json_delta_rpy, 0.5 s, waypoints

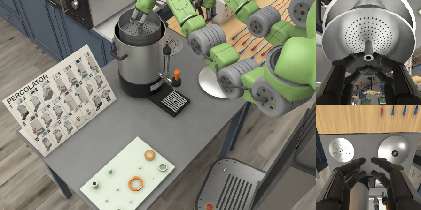R 494 -370 270, 0 0 -100, -97 26 0, 12, tips 19 -14 146, 18 14 147, -18 14 147, -18 -14 146. L 693 -103 381, 39 10 -92, -27 96 0, 15, tips 18 15 146, 18 -16 146, -18 -4 147, -18 6 146. Base. Camera 137 813 1256, 26 -53 -81, -89 -45 1

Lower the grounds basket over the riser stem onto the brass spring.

{"right": {"position": {"x": -0.1, "y": 0.0, "z": 0.0}, "thumb": {"thumb_x": 0.0, "thumb_y": -0.1, "thumb_z": 0.0}, "index": {"index_x": 0.0, "index_y": -0.1, "index_z": 0.0}, "middle": {"middle_x": 0.0, "middle_y": -0.2, "middle_z": -0.1}}, "left": {"position": {"x": -1.1, "y": 0.2, "z": -56.5}, "rotation": {"roll": 0.0, "pitch": 0.1, "yaw": 0.0}, "grip": 0.00, "thumb": {"thumb_x": -0.1, "thumb_y": -14.4, "thumb_z": -6.0}, "index": {"index_x": 0.0, "index_y": 20.1, "index_z": -9.0}, "middle": {"middle_x": 0.0, "middle_y": 22.2, "middle_z": -12.4}, "ring": {"ring_x": 0.0, "ring_y": -20.4, "ring_z": -11.2}}, "base": {"forward": 0.1, "left": 0.0, "turn_left": 0.0}}
